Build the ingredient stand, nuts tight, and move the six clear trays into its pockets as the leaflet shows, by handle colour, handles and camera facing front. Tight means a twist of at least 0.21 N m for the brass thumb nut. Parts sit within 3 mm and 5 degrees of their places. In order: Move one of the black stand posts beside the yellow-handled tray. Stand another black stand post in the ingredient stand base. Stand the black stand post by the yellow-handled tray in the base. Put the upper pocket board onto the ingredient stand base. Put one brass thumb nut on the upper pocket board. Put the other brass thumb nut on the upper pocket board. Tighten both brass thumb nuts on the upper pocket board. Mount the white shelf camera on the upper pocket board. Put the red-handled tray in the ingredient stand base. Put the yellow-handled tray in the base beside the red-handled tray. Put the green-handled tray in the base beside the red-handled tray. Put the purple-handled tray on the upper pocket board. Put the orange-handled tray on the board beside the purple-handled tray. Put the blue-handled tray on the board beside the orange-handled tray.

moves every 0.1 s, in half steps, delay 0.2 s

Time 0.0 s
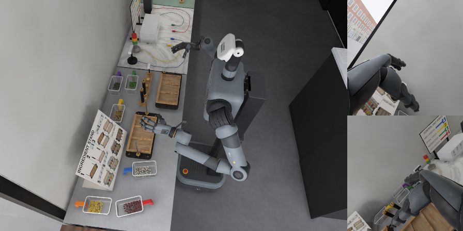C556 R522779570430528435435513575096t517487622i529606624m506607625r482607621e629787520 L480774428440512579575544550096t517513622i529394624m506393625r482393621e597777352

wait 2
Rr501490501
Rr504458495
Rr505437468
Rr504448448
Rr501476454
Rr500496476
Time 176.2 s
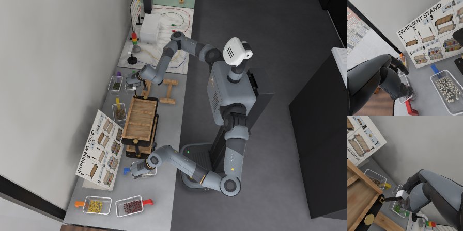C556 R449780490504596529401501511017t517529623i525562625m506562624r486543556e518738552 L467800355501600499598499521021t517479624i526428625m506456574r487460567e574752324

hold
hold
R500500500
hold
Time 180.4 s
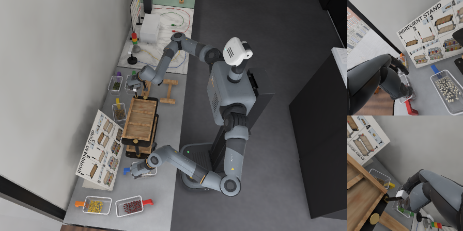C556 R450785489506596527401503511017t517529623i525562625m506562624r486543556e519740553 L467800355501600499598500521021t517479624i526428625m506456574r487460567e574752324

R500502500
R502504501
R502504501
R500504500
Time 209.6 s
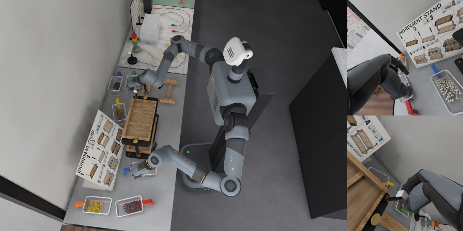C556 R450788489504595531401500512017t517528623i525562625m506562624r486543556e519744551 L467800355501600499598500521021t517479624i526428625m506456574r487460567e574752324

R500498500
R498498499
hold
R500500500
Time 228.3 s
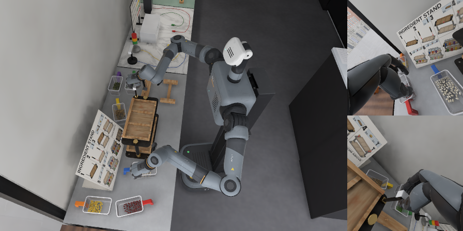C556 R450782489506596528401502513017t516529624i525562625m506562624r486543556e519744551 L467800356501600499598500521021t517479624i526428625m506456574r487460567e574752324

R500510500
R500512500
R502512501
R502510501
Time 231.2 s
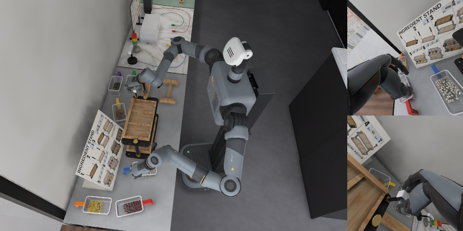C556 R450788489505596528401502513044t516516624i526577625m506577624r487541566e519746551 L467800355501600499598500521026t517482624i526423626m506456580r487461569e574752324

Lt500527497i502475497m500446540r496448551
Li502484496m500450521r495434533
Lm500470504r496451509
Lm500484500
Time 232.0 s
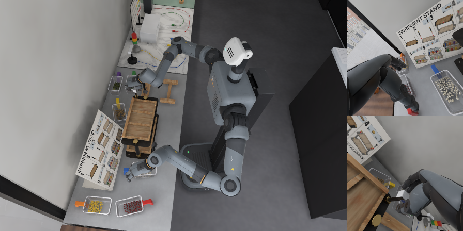C556 R450788489505596528401502513044t516516624i526577625m506577624r487541566e519746551 L467800356501600499598500521096t517511622i529399625m506396625r482395621e574752324

R501454494 L513522482496518500500t500488500m500511500r501512500
R504438493 L516526477496524500500t500491500i499507499m500512500r501512500
R512438502e497472505 L517526475496530500500t500489500i499509500m500512500r501512500
R523448516e511470520 L515522478493536501500t500494500i499510500m500511500r501512500
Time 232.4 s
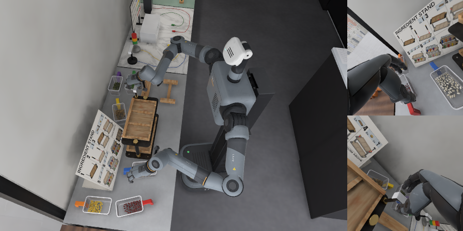C556 R450778488505596528401502513044t516516624i526577625m506577624r487541566e518743550 L469804352501600497600499509067t517494624i527410625m506412625r484410621e578750323

R542470535500498500500 L514518483493538501500t500496500i499510500m500505500r500505500
R555494550500494500500 L513516485493536501500t500498500i500503500m500504500r500505500
R554510551500482500500 L513514485492536502500t500497500i500504500r500503500
R548514546501470498500 L513512485494536503500t500497500
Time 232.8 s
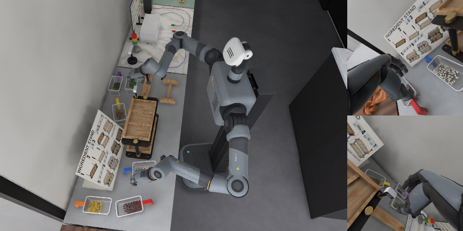C556 R458772495504596528401501511044t516516624i526577625m506577624r487541566e525738558 L472809347499600491598499481050t517487624i526421625m506421625r484420621e581744321

R539514536501464498500 L512514484495536501500t500499500m500501500
R533512528500464500500 L512516484494536503500t500492499i500506499m500503499r500501500
R527510525500464500500 L513516482494538503500t500498500i500500499m500500499
R525510521500466500500e571442520 L514518483494536503500i500499500m500499500
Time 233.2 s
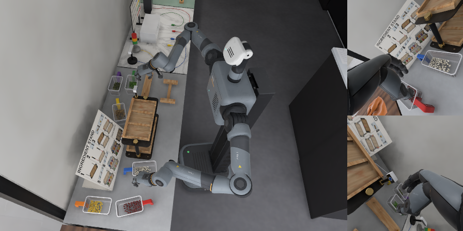C556 R466775503497596528401501486044t516516624i526577625m506577624r487541566e543727570 L474812344493599487589500455043t517484624i526424625m506424625r485422621e582738320

R521508516500470500500e558480515 L511514485495532504500
R518508513501474498500e545520514 L511514488496526502500
R517506514501476498500e545532514 L510514487496526502500t500501500
R515506518500474500500e548510509 L511518485496528502500
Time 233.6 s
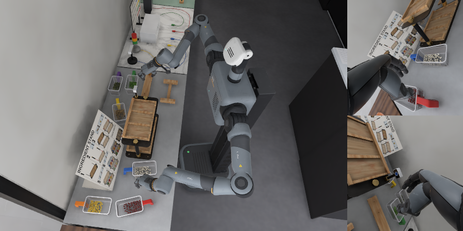C556 R471776507490596527407501463044t516516624i526577625m506577624r487541566e556722573 L477815340487598486576501435043t517482624i526423625m506423625r485423621e582736320

R518508517500470500500e552498509 L514520483495530504500
R521508519500468500500e553510507 L519524479495534504500
R523508520500466500500e553516505 L520530477495536504500
R522508522502466501500e553524507 L521536475497536505500
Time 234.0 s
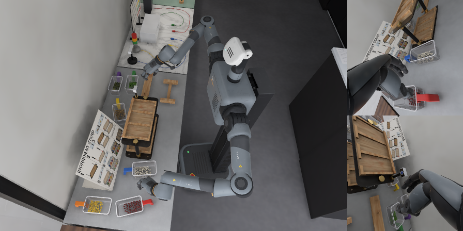C556 R475778511484596524418501443044t516516624i526577625m506577624r487541566e567725575 L480820337481597487559500419044t517483624i526423625m506423625r485423621e582738320

R521508524502466501500e548534504 L521540475497536505500
R523508525500464500500e544530500 L514544476496534507500
R525512526500464500500 L510548478497532505500
R526510526500464500500 L504538484498524503500
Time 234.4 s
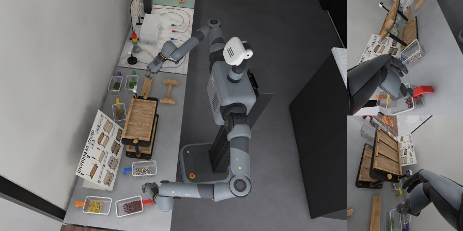C556 R480780516477595519436500423044t516516624i526577625m506577624r487541566e579731576 L484829332473596491535501406044t517483624i526423625m506423625r485423621e582747322

R528510527502464501500 L499528493499514502500
R532512532502464501500 L499518497497508501500
R537514537501464498500e538544490
R548514548501468498500e548544484 L500500500500500500500
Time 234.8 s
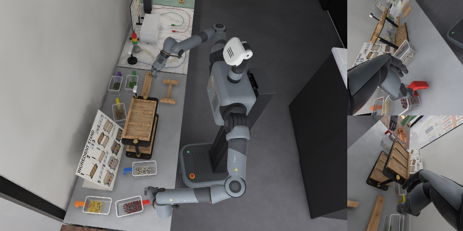C556 R486782522471595513459500409044t516516624i526577625m506577624r487541566e588738575 L484835329470595493522500403044t517483624i526423625m506423625r485423621e579753324

R560514557500476500500e564536477
R563512559500486500500
R561508555501494498500
R547506543
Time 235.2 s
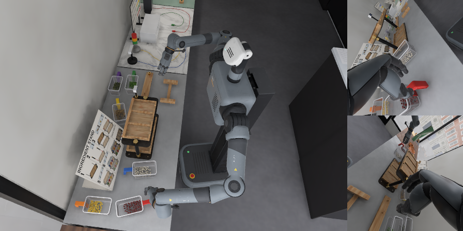C556 R498785533469595507476499403044t516516624i526577625m506577624r487541566e602747569 L484835329470595493522500402044t517483624i526423625m506423625r485423621e579753324

R528502527
R513500514
hold
hold
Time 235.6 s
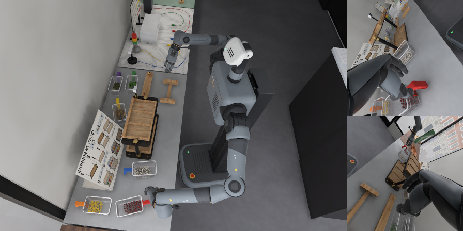C556 R505785540469595507477500403044t516516624i526577625m506577624r487541566e609750566 L484835329470595493522500403044t517483624i526423625m506423625r485423621e579753324

hold
L500506500500498500500
L497514501
L493526501500498500500
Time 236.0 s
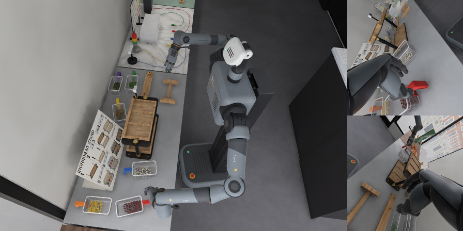C556 R505785540470595507477500403044t516516624i526577625m506577624r487541566e609749566 L484836329470595493523500403044t517483624i526423625m506423625r485423621e579753324

L489536499
L489542499
L489538499
L492528498
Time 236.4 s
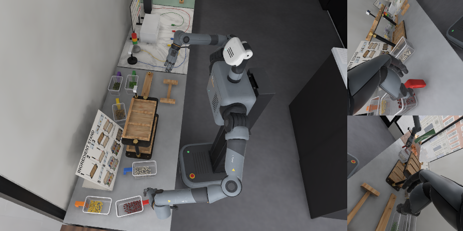C556 R505785540470595507477500403044t516516624i526577625m506577624r487541566e609749566 L482843329470595493524501403044t517483624i526423625m506423625r485423621e576759326

L494518499
L497510501
hold
hold
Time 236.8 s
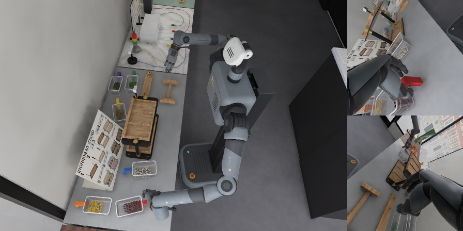C556 R505785540470595507477500403044t516516624i526577625m506577624r487541566e609749566 L480848329470595493524500403044t517483624i526423625m506423625r485423621e573762328

hold
Lt500495500i499506500m500505500r500505500
hold
Lt500495500i499506500m500505500r500505500
Lt500495500i499506500m500505500r500505500
Lt500495500i499506500m500505500r500505500
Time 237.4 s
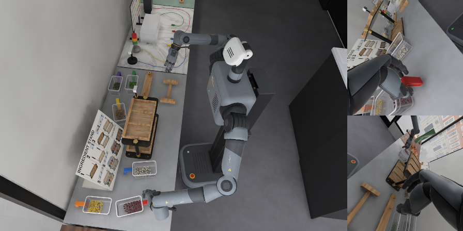C556 R505785540470595507477500403044t516516624i526577625m506577624r487541566e609749566 L480848329470595493524500403035t517479624i526428625m506427625r485427621e573762328

Lt500495500i499506500m500505500r500505500
Lt500495500i499506500m500505500r500505500
Lt500495500i499506500m500505500r500505500
Lt500500499i500502500m500505500r500505500
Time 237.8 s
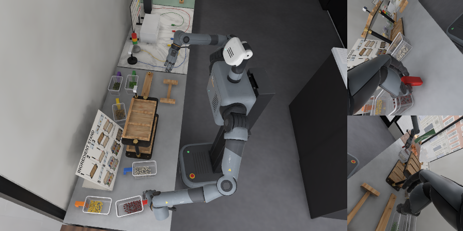C556 R505785540470595507477500403044t516516624i526577625m506577624r487541566e609749566 L480848329470595493524500403024t517474624i525435625m506433625r486433621e573762328

Li500501499m500505500r500505500
Lt500497499i500503499m500500499r501506500
Lt502480495i499512496m500503498
Lt504465488i498520493m500506497r500504498
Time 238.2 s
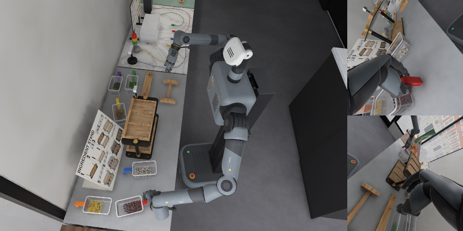C556 R505785540470595507477500403044t516516624i526577625m506577624r487541566e609749566 L480848329470595493524500403022t517476624i525437625m506438625r486439621e573762328

Lt506456479i498525489m500511495r501507497
Lt505457480
Li498526488r500507498
Lt505459480
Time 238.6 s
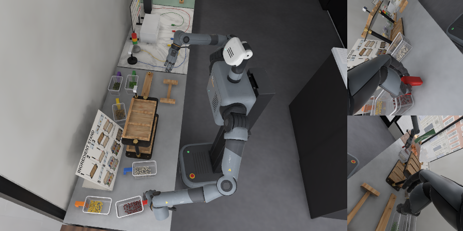C556 R505785540470595507477500403044t516516624i526577625m506577624r487541566e609749566 L480848329470595493524500403017t517472623i525438625m506439624r486439621e573762328

hold
hold
L500488500
L500474500
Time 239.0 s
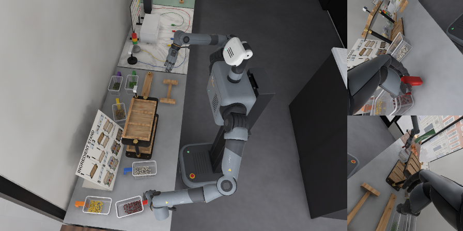C556 R505785540470595507477500403044t516516624i526577625m506577624r487541566e609749566 L480848329470595493524500403017t517472623i525438625m506438624r486439622e573762328

L507456504500504500500
L516442512500508500500t506459481r501509497e524458479
L537438528499516502500e537448475
L559442545500524504500e551442476
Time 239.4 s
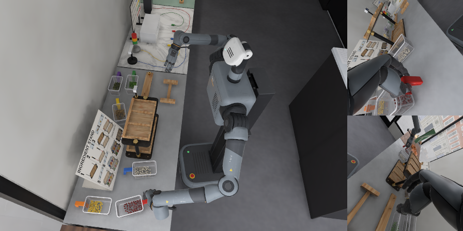C556 R505785540470595507477500403044t516516624i526577625m506577624r487541566e609749566 L481841330470595494522500402017t517472623i525438625m506438624r486439622e576756325

L574448551500526504500
L579450552500526504500
L575454559501526503500
L567460568501524503500
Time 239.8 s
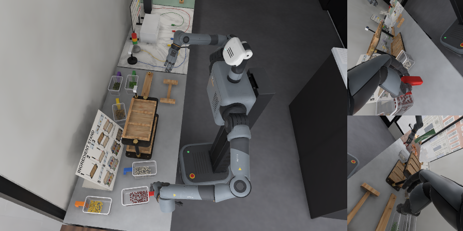C556 R505785540470595507477500403044t516516624i526577625m506577624r487541566e609749566 L495829339468595498505499400017t517472624i525438625m506439624r486439622e589742321

L555472582502518501500e515436497
L545484595502514501500
L534494602502510501500
L526500604502506501500
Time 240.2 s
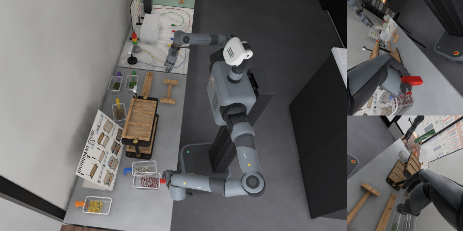C556 R505785540470595507477500403044t516516624i526577625m506577624r487541566e609749566 L509821356466594503490499401017t517472624i525438625m506439624r486439622e593728320

L520504606
L516508606
L513510606
L508512608
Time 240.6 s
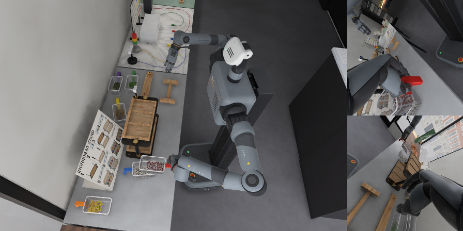C556 R505785540470595507477500403044t516516624i526577625m506577624r487541566e609749566 L514822379467594505486500401017t517472624i525438625m506439624r486439622e592732320

L503514608
L500516608
L496518608
L489518604
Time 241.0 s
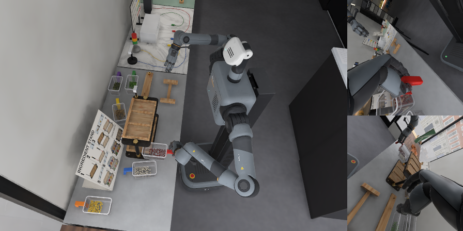C556 R505785540470595507477500403044t516516624i526577625m506577624r487541566e609749566 L516826406467594505486500401017t517472624i525438625m506439624r486439622e588752323

L481520602
L472522602t505459481m500510496r501509496
L460526595
L447526585
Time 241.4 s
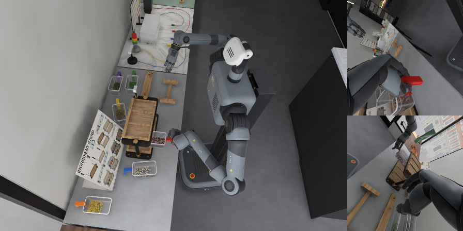C556 R505785540470595507477500403044t516516624i526577625m506577624r487541566e609749566 L512830426467594505486500401017t517472624i525438625m506439624r486439622e578775336

L438524564
L437522542e450528552
L450516522
L468508507
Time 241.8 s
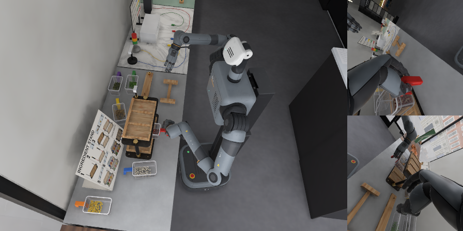C556 R505785540470595507477500403044t516516624i526577625m506577624r487541566e609749566 L500835442466594505486500401017t517472624i525438625m506439624r486440622e565785350

L485502498
L497498498
hold
hold
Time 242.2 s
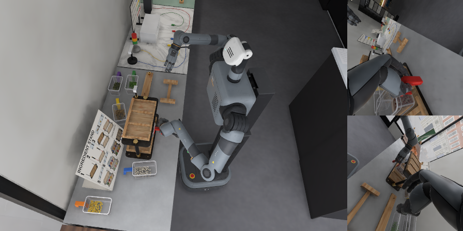C556 R505785540470595507477500403044t516516624i526577625m506577624r487541566e609749566 L494837444466594505486500401017t517472624i525438625m506439624r486440622e562786352

hold
hold
L496510500504502500500
L490518497510504499500
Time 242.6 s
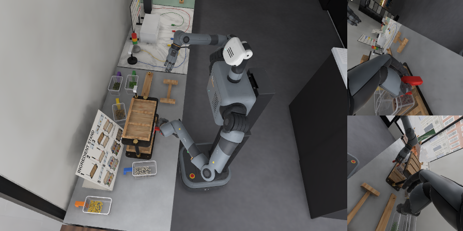C556 R505785540470595507477500403044t516516624i526577625m506577624r487541566e609749566 L494837444466594505486500401017t517472624i525438625m506439624r486440622e562786352

L489514496510502499500
L489506496509500500500
L494508499
L497510501
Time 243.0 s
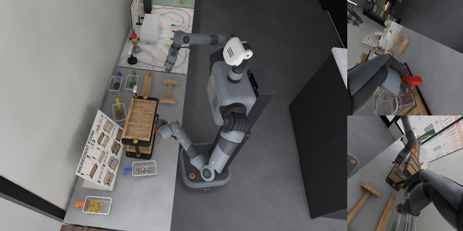C556 R505785540470595507477500403044t516516624i526577625m506577624r487541566e609749566 L492840444467594511484506401017t517472624i525438625m506439624r486440622e562785351

L499508497500500500500
L499502493
L499502495497500501500
L499504502493500501500
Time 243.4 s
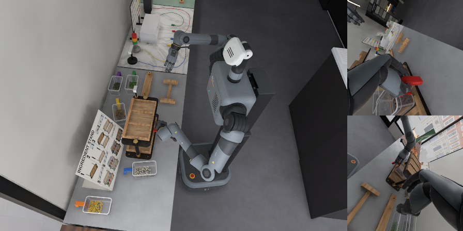C556 R505785540470595507477500403044t516516624i526577625m506577624r487541566e609749566 L491842444468594512484508402017t517472624i525438625m506439624r486440621e562785351

L501504507489500503500
L502504508489500503500
L503504506492500502500
L501504503
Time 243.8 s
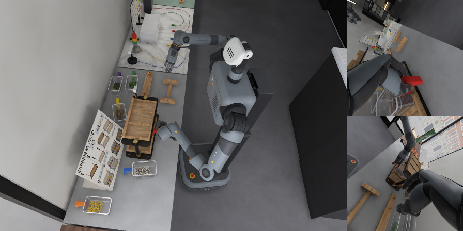C556 R505785540470595507477500403044t516516624i526577625m506577624r487541566e609749566 L491843444467594506484501401017t517472624i525438625m506439624r486440621e560786353

hold
L500500500
hold
hold
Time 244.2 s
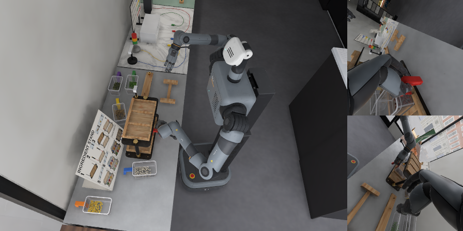C556 R505785540470595507477500403044t516516624i526577625m506577624r487541566e609749566 L491844444467594505484499401017t517472624i525438625m506439624r486440621e560786354

L500500500500500500500t502476492i499515495m500505498r500505498
Lt500498500i500502500m500501500r500501500
Lt500501500i500499500m500499500r500499500
Lt500501500i500498500m500498500r500498500
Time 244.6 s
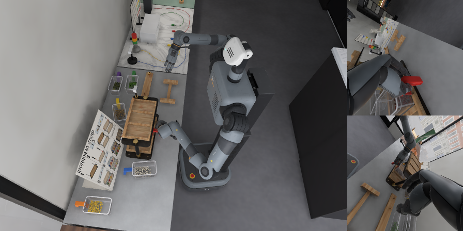C556 R505785540470595507477500403044t516516624i526577625m506577624r487541566e609749566 L491844445467594505484499401019t517473624i525438625m506438624r486439622e560786354

Lt500501499m500498499r500498500
Lt500501500i500498500m500497500r500497500
Lt500506499i501492499m500492500r499490499
Lt500510500i501487500m500487501r499487499
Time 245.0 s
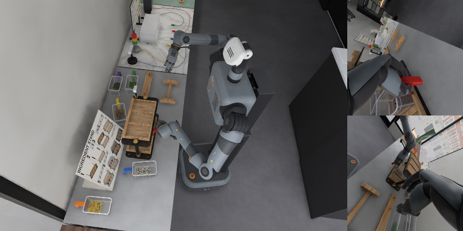C556 R505785540470595507477500403044t516516624i526577625m506577624r487541566e609749566 L491844444467594505484499401024t517475624i525435625m506436624r486437622e560786354

Lt500508500i501489500
Lt500504500r499493500
Lr500497500
hold
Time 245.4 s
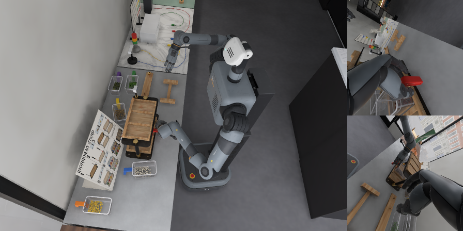C556 R505785540470595507477500403044t516516624i526577625m506577624r487541566e609749566 L491844444467594505484499401044t517484624i526423625m506424625r485424621e560786354

hold
Li500501500
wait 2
L504488500
L510474499
L515456497
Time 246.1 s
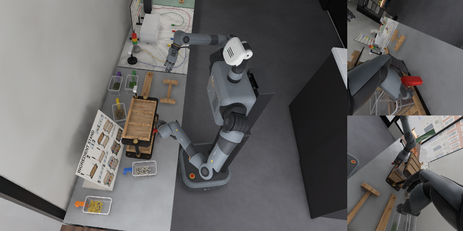C556 R505785540470595507477500403044t516516624i526577625m506577624r487541566e609749566 L492842444466594505484499401044t517484623i526423625m506423625r485423621e560786354

L523444497
L529454498
L536472502
L548490504
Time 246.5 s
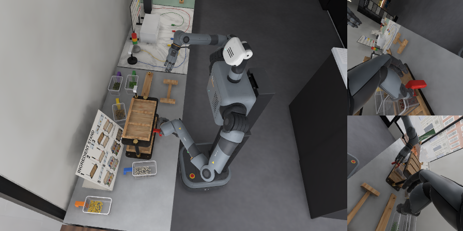C556 R505785540470595507477500403044t516516624i526577625m506577624r487541566e609749566 L497833444466594505484499401044t517484623i526424625m506423625r485423621e562784350

L562502508
L573506509
L573502509
L558498508
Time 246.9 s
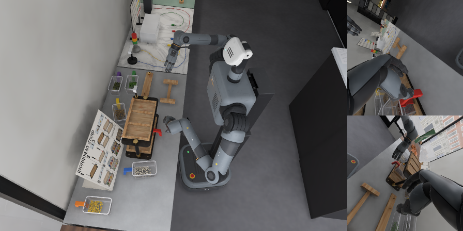C556 R505785540470595507477500403044t516516624i526577625m506577624r487541566e609749566 L509832445466594505484499401044t517484623i526424625m506423625r485423621e570786348

L535496504
L515498502
L503500499
hold
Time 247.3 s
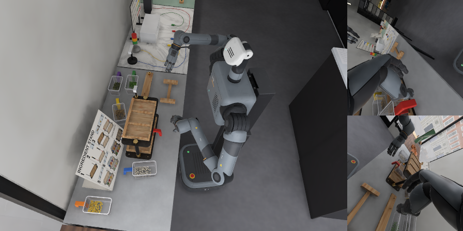C556 R505785540470595507477500403044t516516624i526577625m506577624r487541566e609749566 L518831447466594505484499401044t517484623i526424625m506423625r485423621e576786347

hold
hold
R500490500e500486500 L500490500e504494505
R500474500e500470500 L500474500e504478505
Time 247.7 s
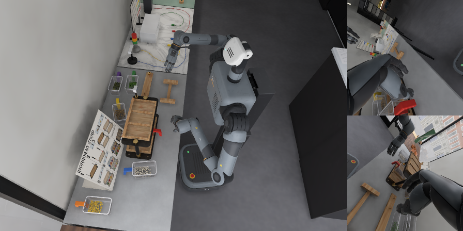C556 R505785540470595507477500403044t516516624i526577625m506577624r487541566e609749566 L518831446467594505484499401044t517484623i526424625m506423625r485423621e576786347

R500460500e500460500 L500460500e499462502
R500450500e499458502 L500450500e497456498
R500448500e499458502 L501450498e498458499
R500456500e500460500 L501456498e500460500
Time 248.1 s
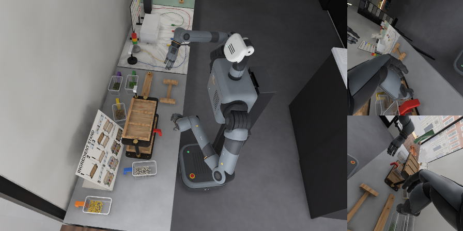C556 R505777540470595507477500403044t516516624i526577625m506577624r487541566e609742566 L518823447467594505484499401044t517484623i526424625m506423625r485423621e576779347

R500466500e500460500 L500464500e500462500
R500476500e501462498 L499476502e502464504
Re501478498 L500490500e502480504
Le502494501
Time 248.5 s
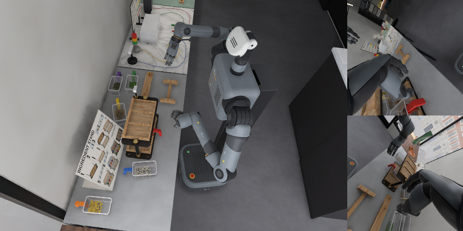C556 R505769540470595507477500403044t516516624i526577625m506577624r487541566e609733566 L518815447467594505484499401044t517484623i526424625m506423625r485423621e576771348

hold
hold
hold
B499500499
B497500493
